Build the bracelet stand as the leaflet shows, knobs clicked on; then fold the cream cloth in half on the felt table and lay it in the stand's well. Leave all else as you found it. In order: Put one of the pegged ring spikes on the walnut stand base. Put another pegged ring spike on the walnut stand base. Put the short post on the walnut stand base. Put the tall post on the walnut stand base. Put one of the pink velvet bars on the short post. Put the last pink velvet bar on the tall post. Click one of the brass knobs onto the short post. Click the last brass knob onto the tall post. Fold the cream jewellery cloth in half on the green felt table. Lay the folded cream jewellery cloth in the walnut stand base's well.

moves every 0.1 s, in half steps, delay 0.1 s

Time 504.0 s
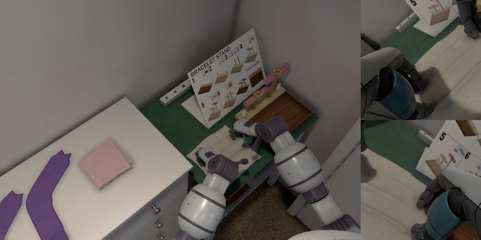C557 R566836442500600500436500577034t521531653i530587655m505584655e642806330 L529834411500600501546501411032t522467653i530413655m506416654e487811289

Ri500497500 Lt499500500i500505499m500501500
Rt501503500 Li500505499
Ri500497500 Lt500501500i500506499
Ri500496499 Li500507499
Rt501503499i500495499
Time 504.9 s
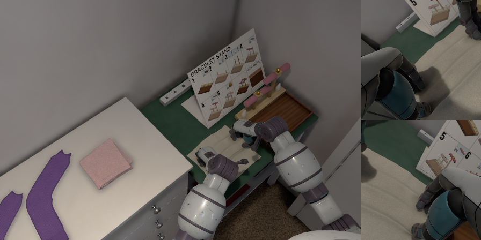C557 R566836442501600500436500577031t521532653i530583654m505583655e642806330 L529834411500600501546501411027t521465653i530419654m506417654e487811289

Li500498500
Ri501500500
Rt501503500 Lt500505501i500497501
R499506501
R499508501 L500506500t500506501
Ri499500500 Li500498500
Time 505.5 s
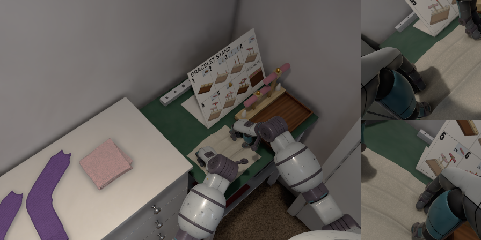C557 R566836442500600500436500577030t521533653i530583655m506583654e642806330 L529834411500600501546501411028t521466653i530418655m506417654e487811289

L499508501
Li500498500
hold
Lt499504500
Ri500501500
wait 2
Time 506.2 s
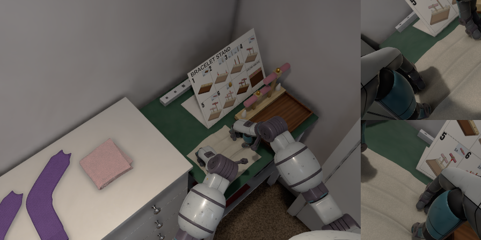C557 R566836442501600500436501577030t521533653i530583654m506583654e642806330 L529834411500600501546501411031t522468653i530417654m506417654e487811289

L500508500497500500500t499503501
hold
R499508501500500500500 Lt499502501
hold
Lt499501500
Ri500501501 Lt499501500
Rt502502499 Lt499500500i500500501
hold
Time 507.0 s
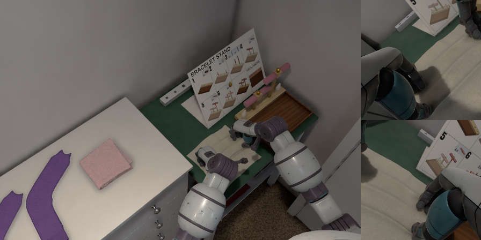C557 R566836442501600500436501577029t521533653i530583655m506583654e642806331 L529834411500600500546500411032t521469654i530417654m506417654e487811289

Rt501500500 L499510499
Rt499498501 Lt500499500
Ri501503501 Li500499500
R500510500 L500510500t500499500
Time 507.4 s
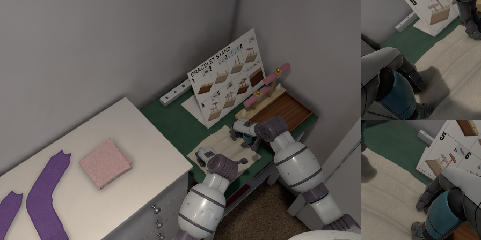C557 R566836442500600500436500577028t523534653i530582655m506583654e642806330 L529834411500600501546500411031t521469654i530417655m506417654e487811289

L500508500t500498500
R500508500t498498500i500503500
Rt498497500i500504500 Lt501498499
R500510500500500500500t498497500
hold
Rt498496501 Lt500501500
hold
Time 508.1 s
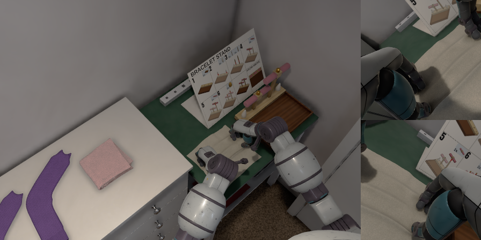C557 R566836442500600500436500577029t522534653i530584654m506583654e642806330 L529834411500600501546500411030t521467653i530417655m506417654e487811289

hold
Lt500495501
R501508501t498495501 Lt500495501
Ri500501501 Lt500494501
Lt500493500
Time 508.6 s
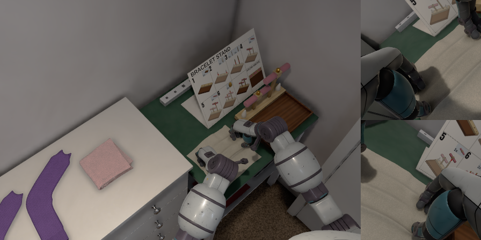C557 R566836442500600500436500577030t522534653i530585655m506583654e642806330 L529834410500600500546500411027t521464654i530416655m506417654e487811289

Lt499491499
Rt498495500i500501500 Lt499488498
L497510503501500501500t499486497
Ri501500500 Lt500486496
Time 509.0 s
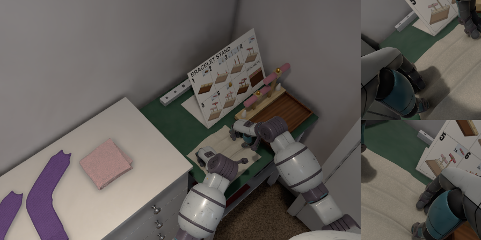C557 R566836442500600500436500577031t521532653i530584655m506583654e642806330 L529834411500600500546500411016t521453653i530417655m506417654e487811289

Lt501494498
Lt502502501i500499500
Ri499500500 Lt502506502
Lt501506502
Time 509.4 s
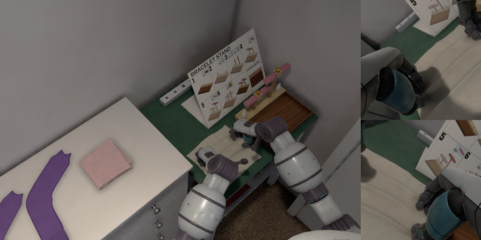C557 R566836442500600500436500577032t521531653i530584655m506583654e642806330 L529834411500600501546501411012t522450652i530417654m506417654e487811289

Rt499498501
Rt500505501 Lt499504501
Lt499506501
Lt498506501
Rt499503500 Lt498506501
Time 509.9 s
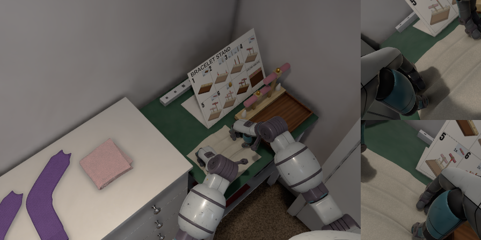C557 R566835442500600500436500577030t521533654i529584655m506583654e642806330 L529834411500600501546501411014t522452653i530417654m506417654e487811289

hold
Lt498503501
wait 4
L499502501t500514500i500502500m500502500e490496504
R500508503 L500496500t500520500i500499500m500499500e482492510
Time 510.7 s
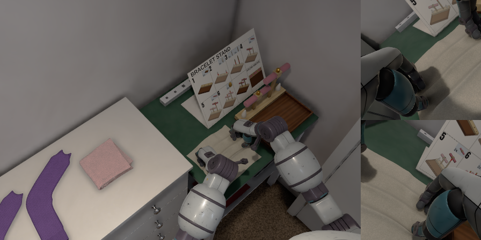C557 R566835442501600500436501577030t521534654i529584655m506583654e642806331 L529834411500600501546500411018t521456653i530417654m506417654e486811289

L501496499t500523499i500497500m500497500e483492506
L504498496501500501500t500510500
R500508500 Lt500500501
Lt500495501
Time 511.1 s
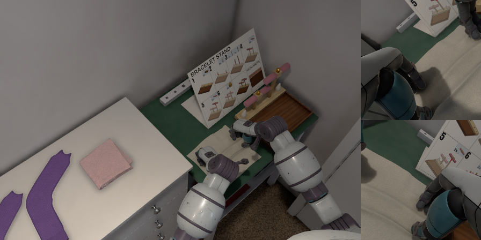C557 R566835442501600500436501577030t521533655i529584655m506583654e642806331 L530833410499600501546501411039t521474653i530414654m506414654e484810289

hold
hold
hold
L500502500
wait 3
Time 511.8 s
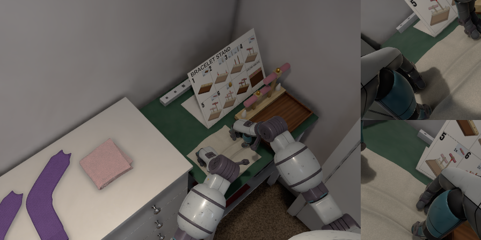C557 R566835442501600500436501577030t521534655i529584655m506583654e642806330 L530833410499600501546501411036t521470653i530414655m506414654e484810289

Rt501518498
hold
hold
hold
hold
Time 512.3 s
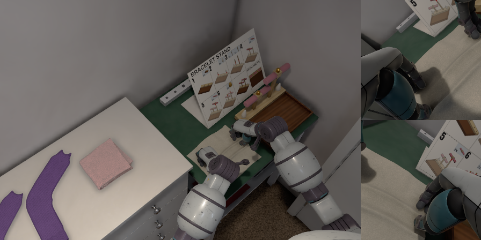C557 R566836442500600500436500577013t521550653i529583655m506583654e642806330 L530833410499600501546501411036t521470653i530414655m506414654e484810289

hold
hold
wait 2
L500504500
L500510500
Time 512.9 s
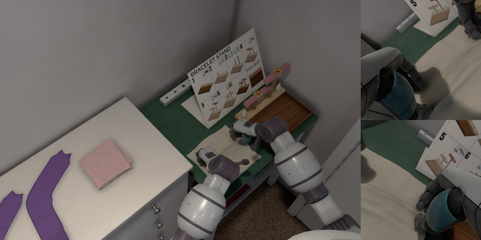C557 R566836442500600500436500577012t522551653i529583655m506583654e642806330 L530833410499600501546501411036t521470653i530414655m506414654e484810289

L500512500
L500512500
L500510500
L500508500
hold
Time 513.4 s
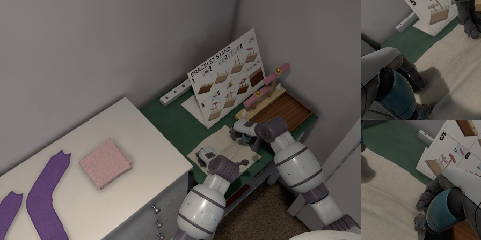C557 R566836442500600501436499577012t522551653i529583655m506583654e642806330 L530834410500600501546501411035t521470653i530414655m506414654e485810289

L499506501
Lt500501500
hold
hold
Lt501487501
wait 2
Lt501491499
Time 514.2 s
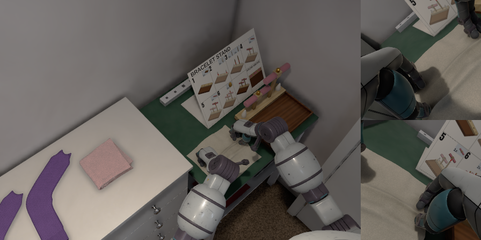C557 R566836442500600501436499577012t522551653i529583655m506583654e642806330 L530834410500600501546501411032t521467655i530414654m506414654e485810289

hold
hold
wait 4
L500504503500500500500
hold
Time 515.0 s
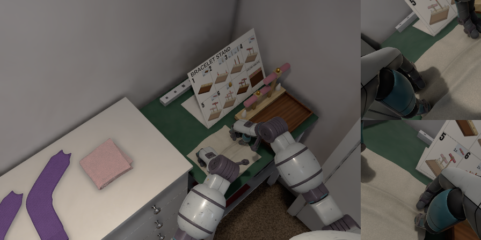C557 R566836442500600501436499577012t522551653i529583655m506583654e642806330 L530834410500600500546500411027t522461655i530414654m506414654e485810289

L500506503501500501500t501495499
Lt501495500
Lt501494500
hold
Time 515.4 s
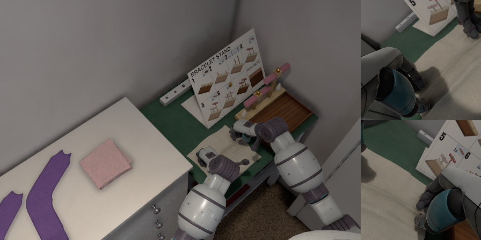C557 R566836442500600501436499577011t522552653i529583655m506583654e642806330 L530834410500600501546501411024t522459655i530414654m506414654e485810289

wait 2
Lt502489497
Lt501489497
Lt500491497
L499504501t499495497
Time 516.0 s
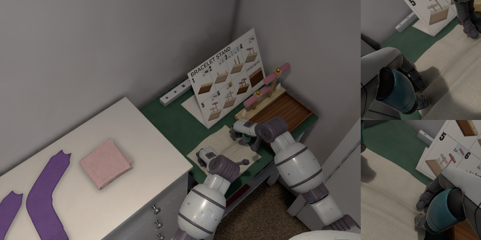C557 R566836442500600501436499577011t522552653i529583655m506583654e642806330 L530834410500600501546501411017t523451654i530414654m506414654e485810289

Lt498499498
Lt500503500
Lt501505502
hold
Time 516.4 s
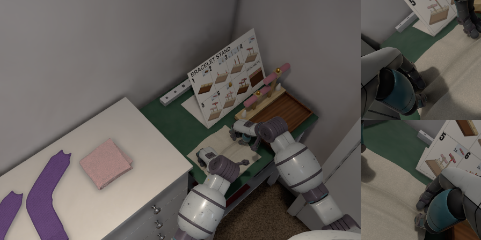C557 R566836442500600500436499577011t522552653i529583655m506583654e642806330 L530834410500600501546501411013t521448651i530414654m506414654e485810289

hold
Lt500502501
Lt499503501
Lt499502501
hold
Lt498501500
L500504500499500499500t498500499
hold
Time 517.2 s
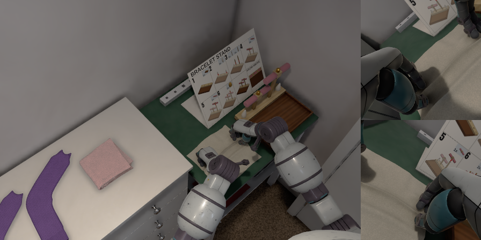C557 R566836442500600500436499577011t522552653i529583655m506583654e642806330 L530834410500600501546501411016t522451653i530414654m506414654e485810289

L499504501t498500499
Lt501502501
Lt502502501
hold
L500504500t502501501
Lt501500501
R500502500500500500500 L500502500t501498500
hold
L500502503t501497499
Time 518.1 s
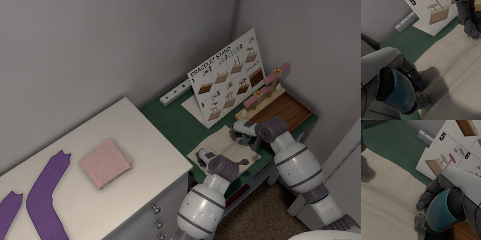C557 R566836442500600501436499577011t522552653i529583655m506583654e642806330 L530834410500600500546500411016t522451653i530414654m506414654e485810289

hold
Lt500499499
Ri500497500m499497501 Lt500503500
Ri501492500m499491501 Lt501504501
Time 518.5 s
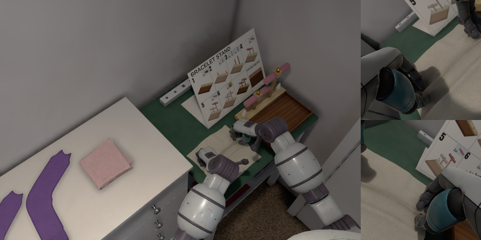C557 R566836442500600501436499577011t522552653i529583655m506583654e642806330 L530834410500600500546500411013t522448652i530415654m506414654e485810289

hold
Ri501492500m500491500
R500502500i500492500m501491499
Lt500501501
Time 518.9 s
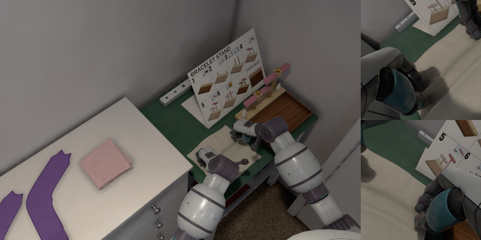C557 R566836442500600501436499577004t522552653i530575655m505576655e642806330 L530834410500600501546500411017t523452653i530415654m506414654e485810289

Ri499495499 Lt499500500
Ri499494499 Lt499499500
Ri499495498 Lt498499499
Ri499495498 Lt498498499
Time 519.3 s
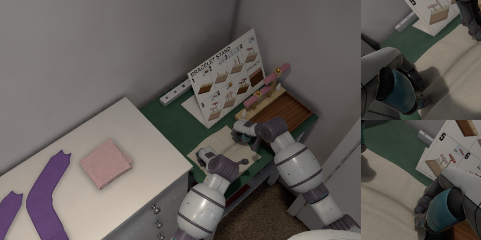C557 R566836442500600501436499577000t521551653i530570655m506569654e642806330 L530834410500600500546500411017t523451653i530414654m506414654e485810289

Ri500496498 Lt498498498
Ri500499499 Lt501501500
Rt501501500i501501500 Lt502503501
Lt502503502
hold
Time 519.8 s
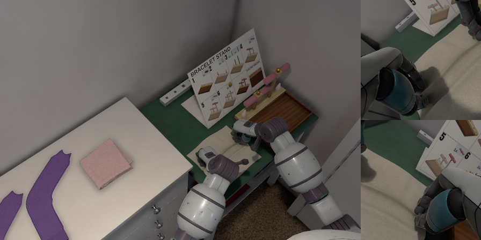C557 R566836442500600500436499577000t521551653i530569654m506569654e642806330 L530834410500600501546500411017t522452652i530414654m506414654e485810289

Li500508501m500509501
hold
Lt500501500i501508500m500509501
Li501508500m500510499
Li501508500m500509499
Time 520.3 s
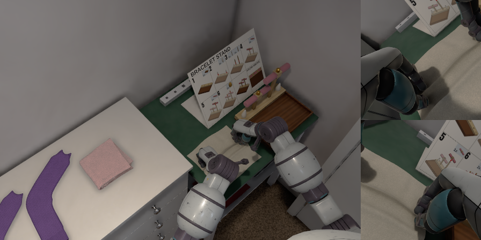C557 R566836442500600501436499577000t522551653i530570654m506569654e642806330 L530834410500600501546501411011t523452653i530420656m506423655e485810289

Li499508499
Li499511498
L501504499i499508498
Li500503499
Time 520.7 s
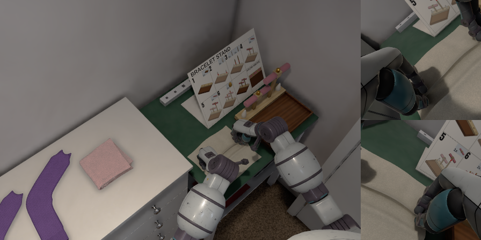C557 R566836442500600500436500577000t522551653i530570654m506569654e642806330 L530834410500600501546501411001t523453653i530430655m506432654e485810289

hold
Li500498500
Lt499501501
hold
Ri500496499m500495496 Lt498501501
Ri500493497m500493495 Lt497502500
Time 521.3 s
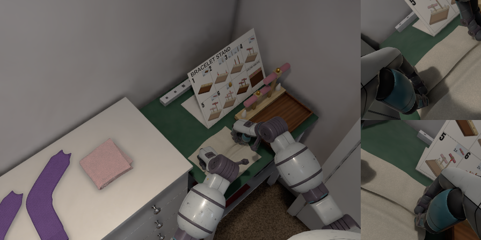C557 R566836442500600501436499577000t522551653i530569654m506568653e642806330 L530834410500600500546500411000t522452654i530431654m506432654e485810289

Rm500493495 Lt497503500
hold
Lt498503500
hold
Lt498502499
Lt499500499
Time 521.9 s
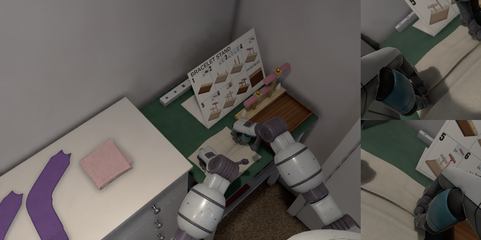C557 R566836442500600501436499577000t521550653i530566653m506562649e642806330 L530834410500600500546500411002t520453653i530431654m506432654e485810289

Lt500498499
Lt502498500
Lt503499501
Lt503500501
hold
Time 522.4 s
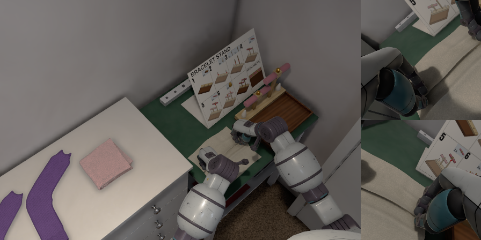C557 R566836442500600501436499577000t521550653i530566653m506562649e642806330 L530834410500600501546500411001t522453653i530431654m506432654e485810289

hold
Rt500494500i499506502m500511506 Lt499504500i500498500m500496500
Rt500489500i499511503m500517507 L500502500499500499500t499508500i500494500m500494500
R501504501t500488500i499511502m500514505 L500504500t499509500i500493500m500494500
R500506500t500489500i500505500m500505500 Lt499508500i500493500
Rm500500499 Li500495501
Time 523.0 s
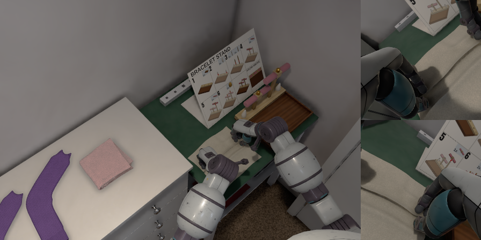C557 R566836442500600501436499577014t521541653i529575655m506576655e642806330 L530834410501600500546500411012t521459653i530426654m506427654e485810289

L499504501t500503501m500498501
Rt500502500i500499500m500499500 Lt501497500i500499500m501500500
Rt501509499i500495499m500497499 Lt501490498i500503499m500502499
Rt501515496i500491497m500495498 Lt502484496i500507498m500504499
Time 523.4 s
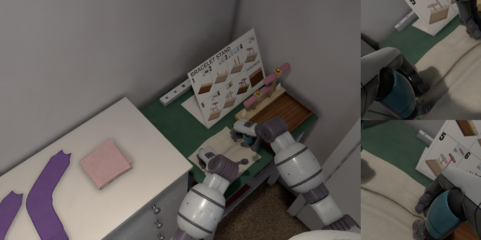C557 R566836442500600501436499577014t521540652i529574654m506575654e642806330 L530834410501600500546499411014t521460653i530425654m506426654e485810289

Rt502516496i500491497 Lm500504499
Rt501510497
Rt500504499i500498500 Lt500499500
Rt500502500i500499500 L501502499t499502501i499500500
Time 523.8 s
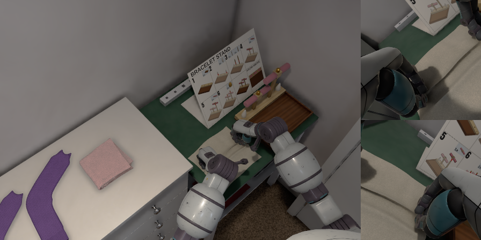C557 R566836442500600500436500577000t522551650i530568652m506571652e642806330 L530834410501600500546500411000t523448650i530430653m506430653e485810289

Rt500501500 Lt499503502i500499501m500500501
Rt500499501i500500501m500500501 Lt499504502i500498501m500499501
Rt500497501i500502501m500501501 Lt500504501
Rt500496501m500501501 Lt500503501m500500501
Rt500496501 Lt500503501
Ri500503501m500501501 Li500498501
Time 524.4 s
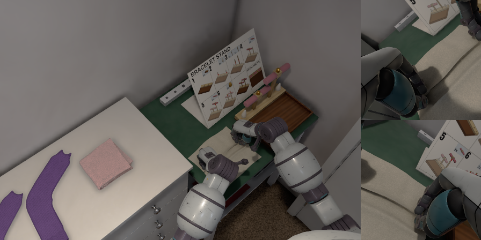C557 R566836442500600501436499577002t522548651i530569653m506572653e642806330 L530834410501600500546500411003t522453652i530428653m506430654e485810289

Rt500496502
Rt500501500i500499500m500499500 Lt500497499i500502500m500501500
Rt501507498i500496499m500497499 Lt501491498i500506499m500503499
Rt501511496i500492497m500496498 Lt501487495i500509497m500505498
Lt501489496
Ri500494498 Lt501491497i500508497m500503499
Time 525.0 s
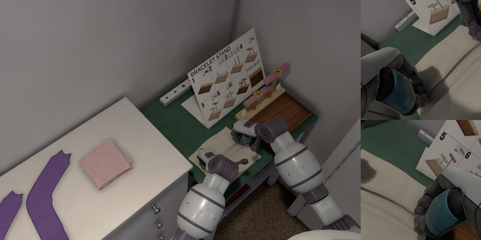C557 R566836442500600501436499577000t522551651i530568653m506569653e642806330 L530834410501600500546500411000t522448651i530430654m506433653e485810289

Rm500499500
hold
Li499509497
Rt501508498 Lt501491497m500502499
hold
Rm500499500
Rt501508497i499493498
Rt501509497m500498500
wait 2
Rt501510497i500492498
Ri500492497
